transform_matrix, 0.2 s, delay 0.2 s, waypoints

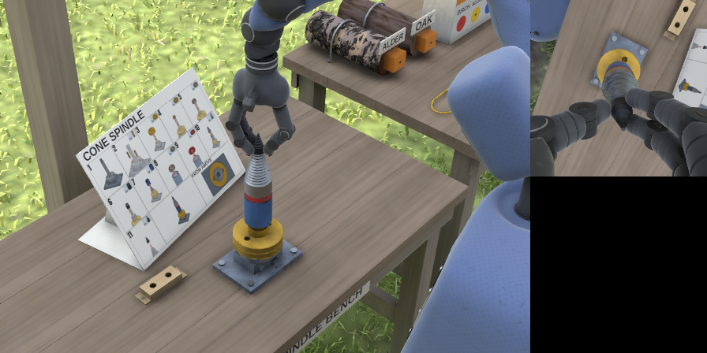R 650 -95 331, 1 1 -100, 93 37 1, 13, tips 0 -19 176, 15 16 178, -15 18 178. Base. Camera -255 856 1297, 53 -57 -62, -73 -69 1
matrix: -0.373 0.928 0.013 0.650 0.928 0.373 0.006 -0.095 0.001 0.014 -1.000 0.331; gripper: 0.013; thumb: 0.000 -0.019 0.176; index: 0.015 0.016 0.178; middle: -0.015 0.018 0.178
base: 0.000 0.000 0.000

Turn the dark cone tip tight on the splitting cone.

matrix: -0.375 0.927 0.011 0.651 0.927 0.375 0.009 -0.096 0.004 0.014 -1.000 0.330; gripper: 0.028; thumb: 0.000 -0.026 0.176; index: 0.015 0.027 0.178; middle: -0.015 0.025 0.178
base: 0.000 0.000 0.001
